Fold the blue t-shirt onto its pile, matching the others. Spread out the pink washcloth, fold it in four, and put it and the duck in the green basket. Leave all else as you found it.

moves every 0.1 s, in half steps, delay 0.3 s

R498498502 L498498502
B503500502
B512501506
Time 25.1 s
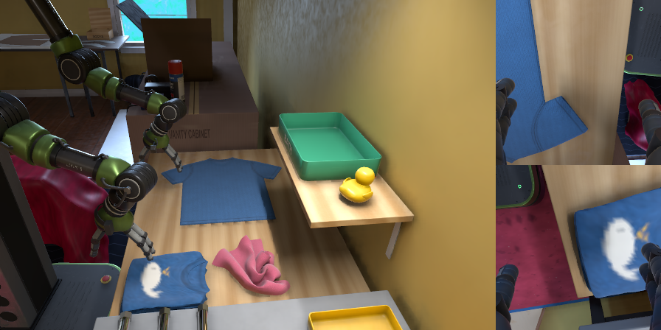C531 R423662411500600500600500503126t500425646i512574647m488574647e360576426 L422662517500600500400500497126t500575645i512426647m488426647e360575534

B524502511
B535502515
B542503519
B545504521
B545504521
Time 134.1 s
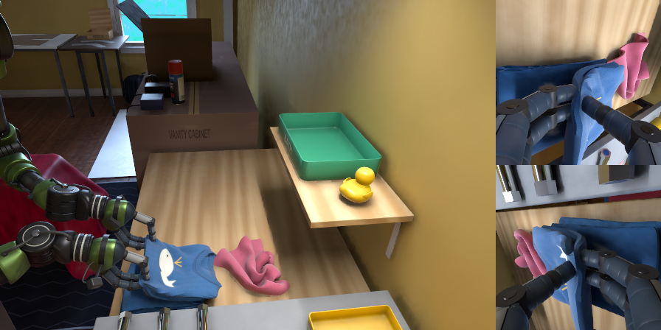C531 R441662389560579512421561492002t500490642i512509644m488510645e344624311 L437662422561579505578439514004t500511642i512490644m488490644e320623468

R474532496501500492500 L474532496501500492500
R474532496501500492500 L474534496501498492500
R474534496501500490500 L476534497501500492500
R478530497501500490500 L478532497501500492500
R482526497501500492500 L482526497501500492500
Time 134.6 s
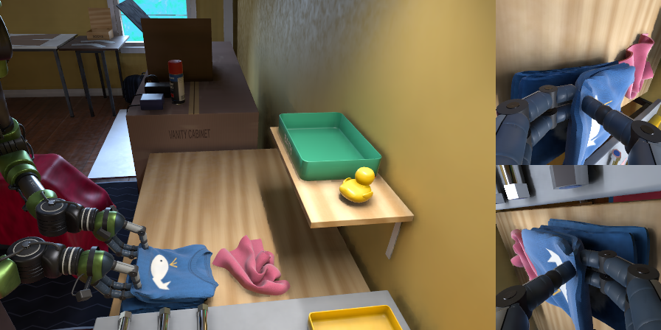C531 R436669388565575512425566492002t500490642i512509644m488510645e346623306 L431669421566575506574434513004t500511642i512490644m488490644e320621474

R486520498i500482492 L486518498
R490514499500500498500 L492512499501500496500
hold
L498502500
hold
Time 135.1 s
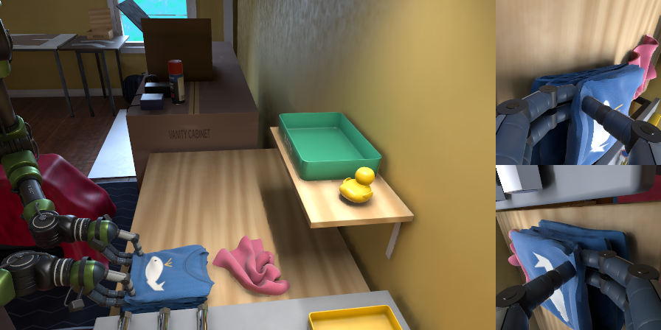C531 R432675388569571513429570493002t500490642i512509644m488510645e349622303 L427675420570571506570430513004t500511642i512490644m488490644e323621478

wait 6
R500500498500500498500
hold
hold
hold
hold
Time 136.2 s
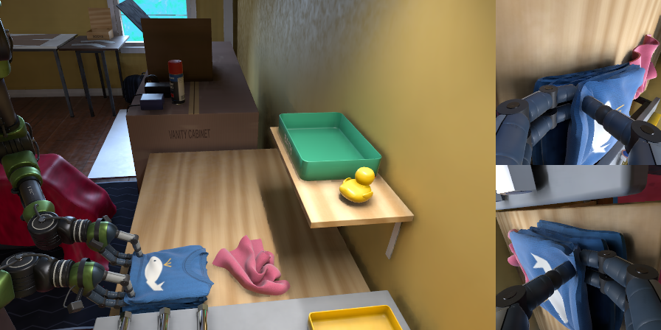C531 R431676388570571513430571493002t500490642i512509644m488510645e349622303 L427676420570571507570429513004t500511642i512490644m488490644e324621478

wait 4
R498500500 L498502500
R496502499 L496504499
R492506499 L494506499
R490508499 L494510499
R488510498 L492512499
R488512496t500524486 L492514499
R490512497 L494514499
L496512499
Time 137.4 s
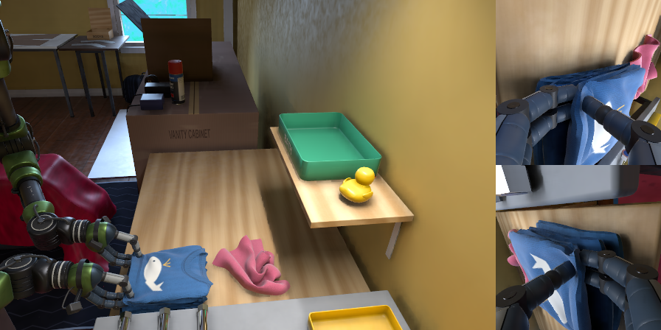C531 R430676387570570513430571493002t500490642i512508644m488509645e350622302 L426676420571570506569429513004t500511642i512491644m488490644e324621478

R496508497i500482491m500481490
hold
hold
hold
Rt500523487i500483492m500481491 Lt500476486i500517492m500518491
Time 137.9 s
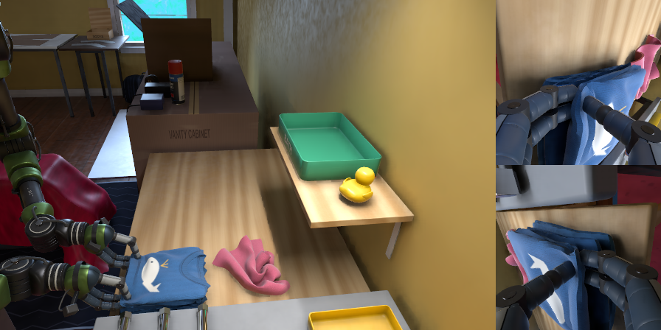C531 R429678387570570513430571493002t500489642i512509644m488509645e351622302 L425677420571570507569429513004t500511643i512491644m488491644e325621479

R500504500t500515493i500490496m500488495 Lt500484493i500510496m500511495
Rt500500501i500502500m500501500 Lt500499500i500498501m500498500
R500502500t500492503i500509502m500508502 L500504502t500507503i500491503m500492502
R500500500t500489503i500513502m500512502 L498502502t500511503i500488503m500488502
R500498500t500489502i500514503m500513502 L498500502t500511502i500486502m500487502
R500498500t500491501i500515503m500514502 L500500500t500510501i500484502m500486502
R500498498t500496500i500516503m500515502 L500500500t500506500i500483502m500485502
R498498498t500497500i500519503m500517502 L498500500i500482503m500483502
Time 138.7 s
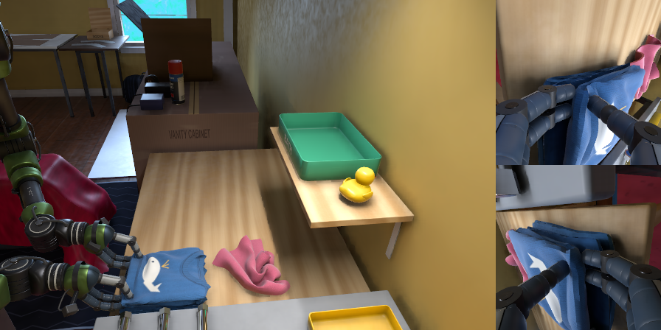C531 R428677387570570513430571493015t500481645i512513644m488513645e351622302 L425677420571570507569429513015t500519645i512488645m488487645e325621479

R498500498i500519502m500517501 L498500500i500482503m500484502
R496502499i500518502m500516502 L496502499i500482503m500484502
R492504499i500516502 L490504499t500499500i500483503m500486502
R486504498i500514502 L484506500i500484502m500487502
R482504497i500505501 L480506499i500485502
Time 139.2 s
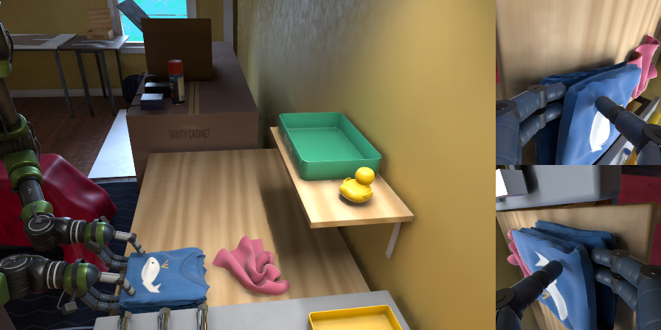C531 R428676387570570513430571493033t500474646i512524646m488525646e351622301 L425676420571570507569429513033t500527646i512478645m488476646e325621479

R480500497i500493499m500498500 L476506499m500489502
R478498497i500489499m500492499 L476506499
R478498497m500491499 L476508499i500488502m500491502
R478498497 L478506499m500492502
R478498497i500497500 L478506497i500490503m500493502
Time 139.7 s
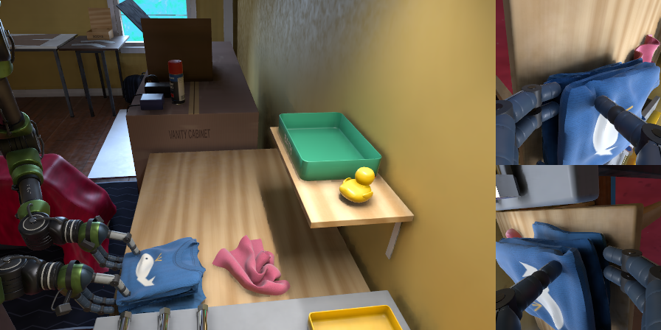C531 R425676386570570513430571493042t500474646i512532647m488533647e353622299 L421675419571570506569429513036t500526646i512473646m488472646e326620482

R478498497m500498500 L478500497i500506500m500504500
R480494497499500504500i500499500 L478496497499500504500i500511499m500509499
R484484498498500514500 L484484498498500512500i500511498
R488472498497500524500 L490470499497500522500i500507499m500506499
R492464499496500528500 L492462499496500528500
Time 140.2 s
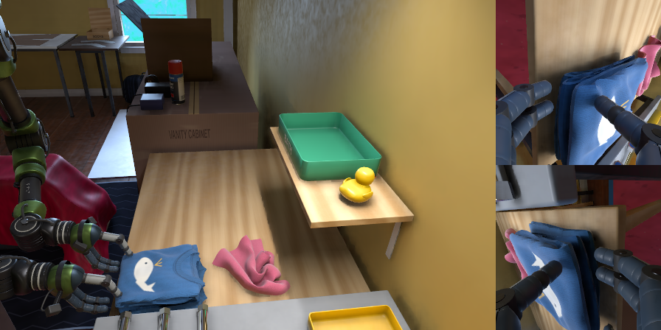C531 R420676386570570513430571493034t500474646i512525647m488526647e357621297 L416676419571571507570429513043t500526646i512466648m488467648e330619486

R494462499496500530500 L494462499496500530500
R502462500496500530500 L500462498496500530500
R508464503496500530500 L508464499496500530500
R512464504496500530500 L512464502496500530500
R512466502496500530500 L512466502496502530500
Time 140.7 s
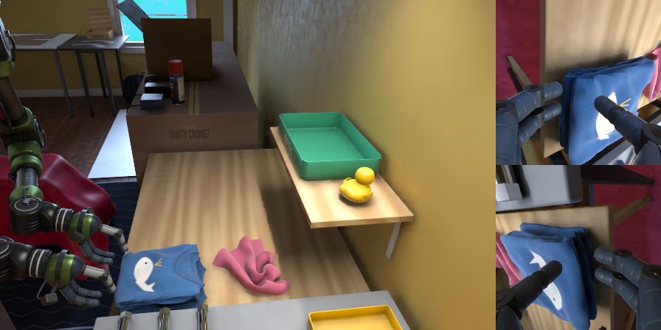C531 R417670385556582511418556491034t500474646i512525647m488525647e355619295 L414670419557582505581443515034t500526646i512475647m488475647e327618487

R512466502496500530500 L512466502496502530500
R512468502496498526500 L512468502496502526500
R508478501498498516500 L508478501498500516500
hold
L500498500
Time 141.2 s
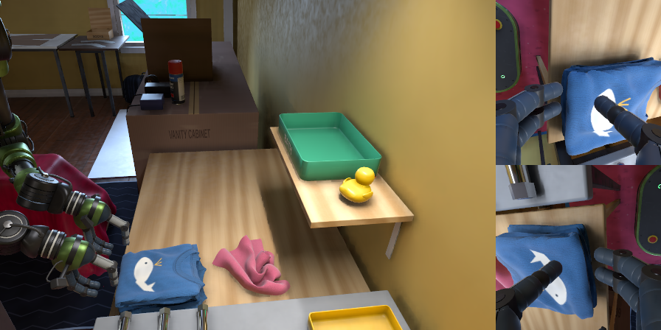C531 R420662386535593508407536490034t500474646i512525647m488525647e347621301 L416663419536593502592464516034t500526646i512475647m488475647e320620478

hold
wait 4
L500502498
hold
hold
hold
